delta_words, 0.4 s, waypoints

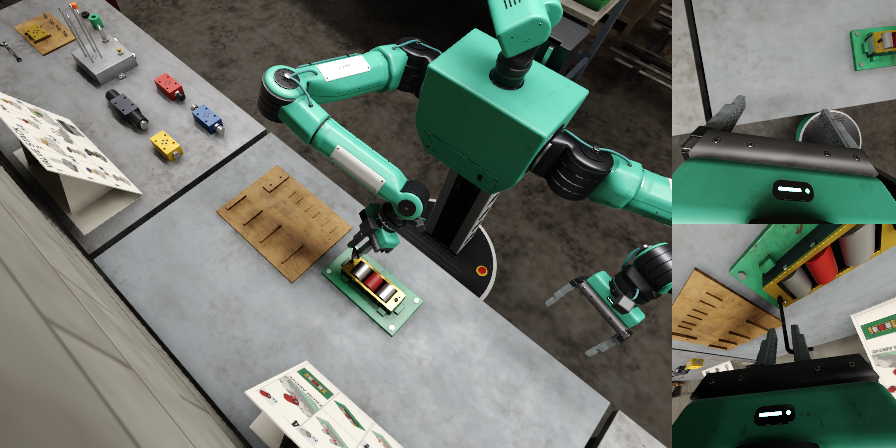R 71 969 493, -55 82 -18, 31 0 -95, 21. L 518 888 278, -45 86 -25, -48 1 88, 110. Base. Camera 1084, 2 86 50, 100 -2 0

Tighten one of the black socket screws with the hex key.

R right 6 up 9 away 2 tipaway 0 open 14 B500500500
